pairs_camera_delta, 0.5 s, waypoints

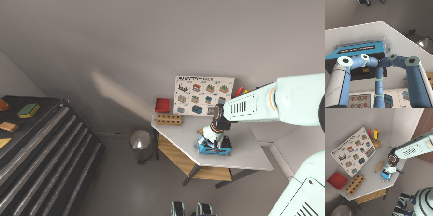R 244 194 603, -1 69 72, -74 -49 46, 6, tips 0 -11 132, 9 6 132, -10 6 132. Base. Camera 682, 0 -69 -72

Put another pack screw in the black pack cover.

position x=+0 y=+6 z=+6 grip=-3 thumb thumb_x=+0 thumb_y=+2 thumb_z=-1 index index_x=-1 index_y=-1 index_z=-1 middle middle_x=+1 middle_y=-1 middle_z=-1
